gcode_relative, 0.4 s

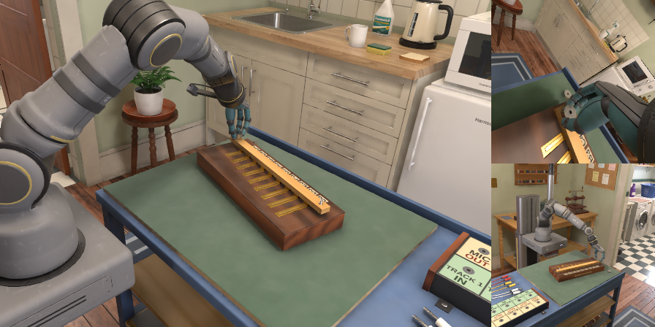R 590 97 91, -2 -1 -100, 97 26 -2, 18, tips 11 24 104, 20 56 104, 4 55 105. Base. Camera -71 -576 540, 63 60 -49, 71 -70 5

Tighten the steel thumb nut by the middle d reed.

G91 G1 X1.5 Y-0.2 Z2.1 A0.3 B-0.4 C-46.0 S4.0
M100 (index) -0.3 -1.2 0.0
